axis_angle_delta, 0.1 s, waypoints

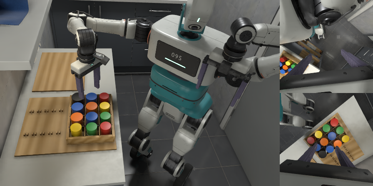R 414 -246 196, 0 0 -100, 100 -1 0, 79. L 217 215 333, 0 0 -100, 0 100 0, 128. Base. Camera 933 326 911, -62 -38 -68, -59 80 9

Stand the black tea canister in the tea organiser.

done
